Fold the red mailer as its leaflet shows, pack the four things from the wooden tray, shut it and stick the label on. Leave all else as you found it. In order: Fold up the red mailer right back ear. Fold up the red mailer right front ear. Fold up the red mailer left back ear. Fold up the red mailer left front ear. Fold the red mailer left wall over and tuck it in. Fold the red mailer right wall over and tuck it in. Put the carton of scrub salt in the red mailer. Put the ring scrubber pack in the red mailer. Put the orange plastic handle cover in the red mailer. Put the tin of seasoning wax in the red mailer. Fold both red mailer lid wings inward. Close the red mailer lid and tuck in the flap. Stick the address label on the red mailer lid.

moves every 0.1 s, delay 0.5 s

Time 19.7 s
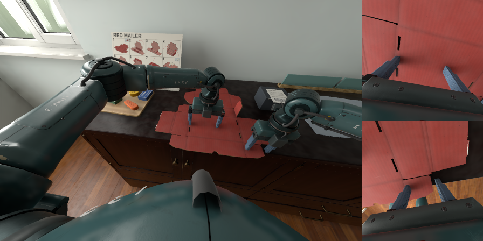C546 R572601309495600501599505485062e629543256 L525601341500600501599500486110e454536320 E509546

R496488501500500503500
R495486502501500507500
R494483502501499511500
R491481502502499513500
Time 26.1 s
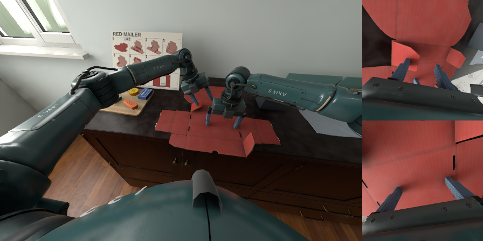C546 R544599338500600500599500486110e602540289 L529590365548587493586451487062e446544320 E509546

L483483506506500513500
L480489507506499515484
L478496508506499515500
L477499510506499514484
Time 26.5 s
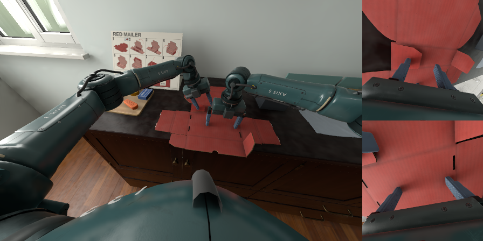C546 R544599338500600501599500486110e602540289 L529594365545589493588455487055e447545320 E509546

L477503511507498513500
L479505512506498512500
L486504508504499507500
L495502504
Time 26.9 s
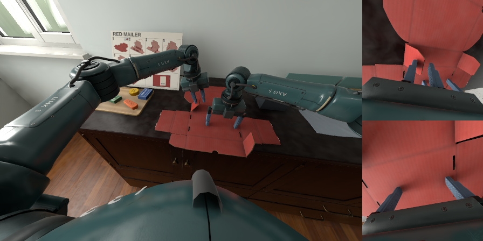C546 R544599338500600500599500486110e602540289 L521588367528596501595473484025e447537321 E509546

hold
L501502501499500500488
hold
hold
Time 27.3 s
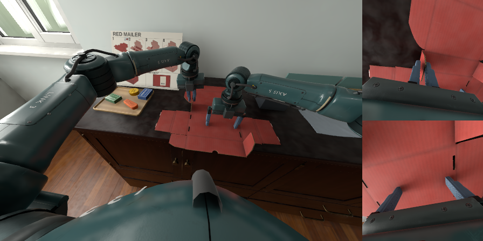C546 R544599337500600500599500486110e602540289 L512588371510599511598492485012e447533320 E509546

hold
hold
L500501501500500501500
hold
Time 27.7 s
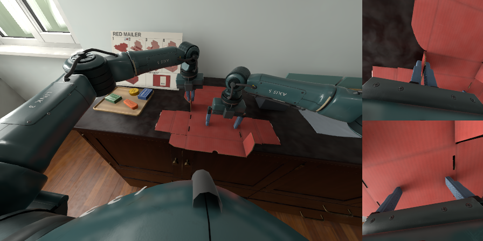C546 R544599337500600500599500486110e602540289 L512589371510599511598492485003e447533320 E509546

hold
hold
L499499499503500500505
L498497496506501499500
L497495491510501499500
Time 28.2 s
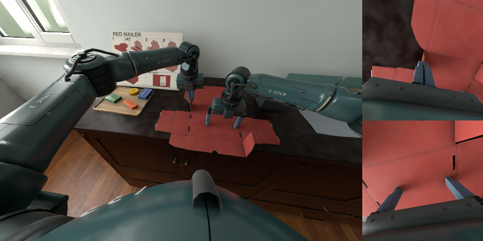C546 R544599337500600500599500486110e602540289 L512589371510599511599492485002e447533320 E509546

L497493486513501499500e473487497
R501512500 L497493482515502499500e473486496
L498495481515502498500e477488496
L498497480515503498500
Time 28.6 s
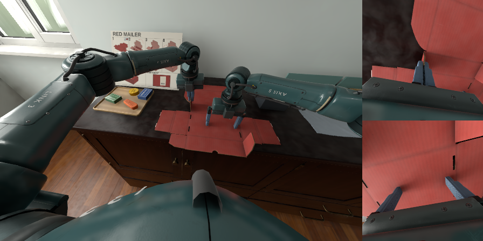C546 R544599337500600500599500486110e602540289 L512588370510598516599492485002e444532320 E509546

L498500479514503499500
L498504479514502500500
L498507479514502500505
L498511480514502500500
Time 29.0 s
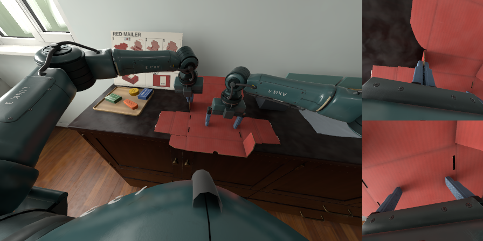C546 R544599337500600500599500488110e602540289 L510586365513592538598493483003e434527319 E509546

L498513481514502500500
L498516483514501500500
L498519485513501501500
L499521487509501502500
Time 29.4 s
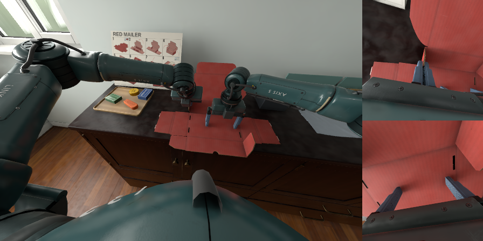C546 R544600337500600500599500488110e602540289 L510585359515581556598495480003e429526318 E509546

L499521490506501502500
L499517494
L500510499497501502500
L501500506488500503500
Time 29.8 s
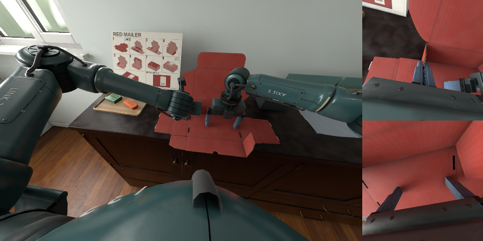C546 R544600337500600500599500488110e602540289 L509588352518566573598498478003e428528318 E509546

L502491512479499504500
L504488516473496505500
L505487517470493507500
L505490517469494507500
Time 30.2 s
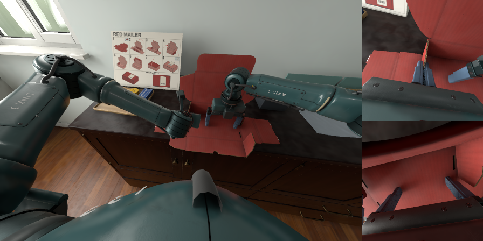C546 R544600337500600500599500488110e602540289 L508593348518559578597501478003e430533319 E509546

L504492516471497506523
L502495510482500503500
L502498504
hold
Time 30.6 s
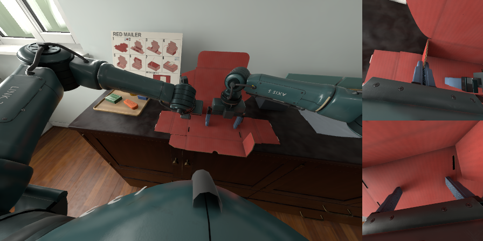C546 R544599338500600501599500486110e602540289 L510588353510584553598499483003e431526319 E509546

L501501501500500500500
hold
L500499501499500500536
L498486496496500500500
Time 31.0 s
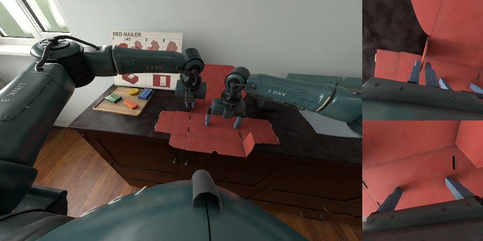C546 R544599337500600500599500486110e602540289 L510586357504596527599500485023e437526319 E509546

L494473491491500500500
L486476487485500500500
L480489484481500499500
L478502477484500499500
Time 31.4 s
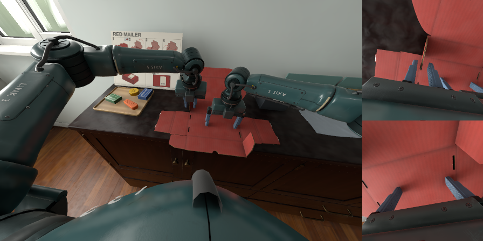C546 R544599337500600501599500486110e602540289 L510586356504596527599500485026e437525319 E509546

L481511468490501499500
L484516460495501500500
L485519458498500500500
L486522457
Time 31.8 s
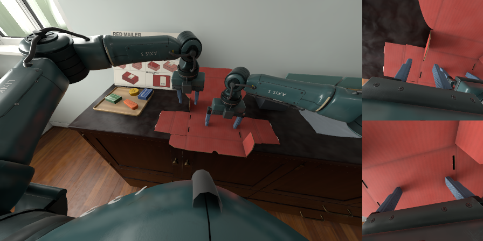C546 R544599338500600501599500486110e602540289 L505577351505599509599496485062e433523318 E509546

L488526459
L492532469
L496537480e497514500
L500532491e500510501
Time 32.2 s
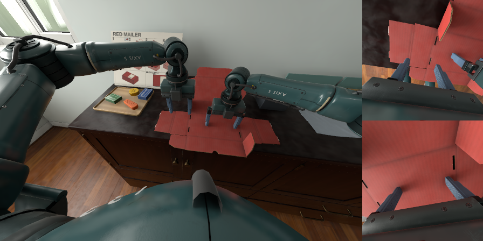C546 R544599338500600501599500486110e602540289 L498582335506600500599494485062e422526316 E509546

L501521498e501509501
L501510501e503506501
L501505502e500502500
hold
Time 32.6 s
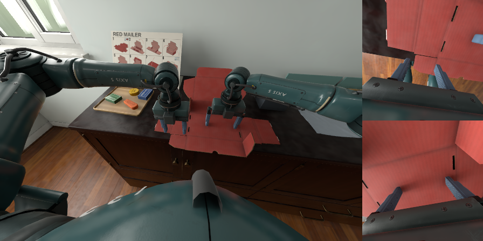C546 R544600338500600501599500486110e602540289 L494593322506600500599494485062e417530315 E509546

R502511500499501500500
hold
L502504501
L507503499
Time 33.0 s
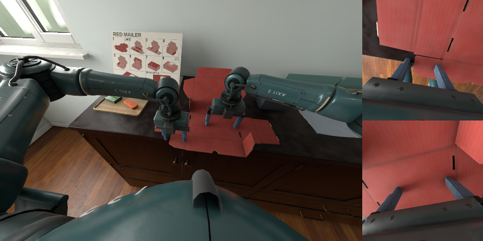C546 R544599338500600501599500486110e602540289 L494599321506600500599494485062e417533316 E509546

L511501497499499499500
L511498497
L506495499
L503490501500500498500
L504488501500500496500
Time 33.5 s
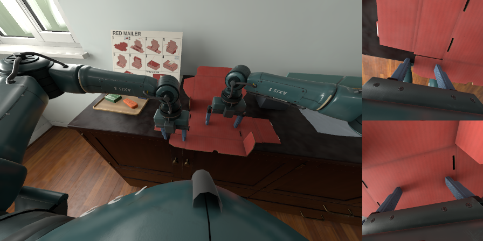C546 R544598338500600500599500486110e602540289 L494598321505600500599495485063e418532316 E509546

L505485500499500493500
L507483500498500490500
L509480500498500487500
L512480499498500486500
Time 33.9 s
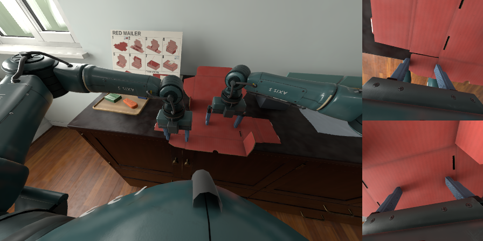C546 R544598337500600500599500486110e602539289 L497597319505600499599495486063e420531316 E509546

L515480499498500485500
L518482498497501485500
L521484498497501485500
L524488497498500486500
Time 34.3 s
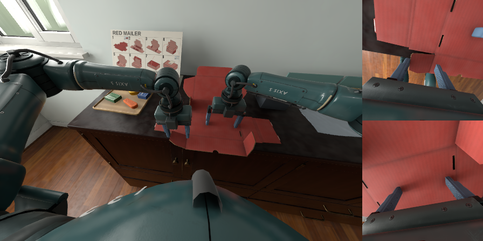C546 R544598337500600500599500486110e602540289 L498591319513599498598487487063e416530315 E509546

L527493497498500488500
L529499497498500489500e508506504
L530509497498500492500
L527519497
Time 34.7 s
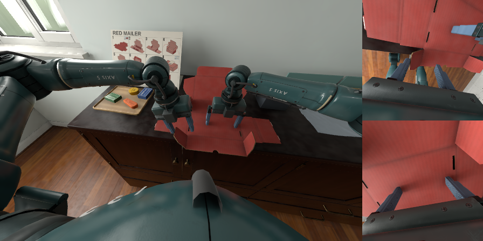C546 R544598338500600500599500486110e602540289 L503582319534594495593466487063e410532312 E509546

L522525499
L514526499500500500500
L508527500500500502500
L505524501501500504500
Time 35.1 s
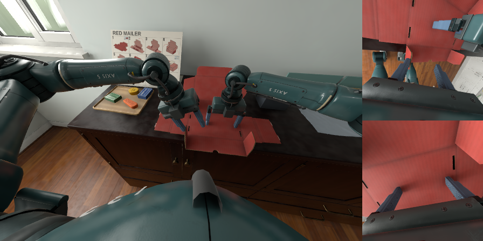C546 R544597338500600501599500486110e602539289 L514577317549587494586451488061e414533314 E509546

L503516501
L500505502501500502489
L495496501506500504500
L490487501513499506483
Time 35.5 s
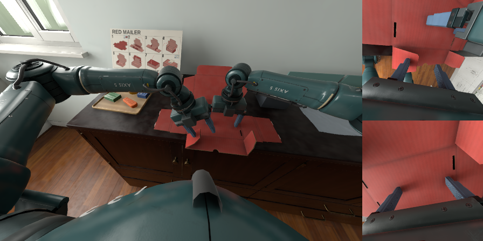C546 R544597338500600500599500486110e602539289 L521587316549587493586450488062e420537317 E509546

L486485500517499509500
L483489501518498510489
L482494502517497510500
L481496502517496510489
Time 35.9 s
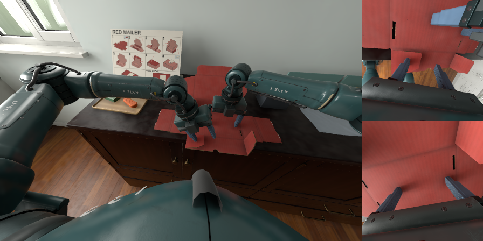C546 R544597338500600500599500486110e602539289 L522591316545589495588455487054e422536317 E509546

L481500501517495509500
L482505500517494508490
L482508500518492507500
L483507500517492506500
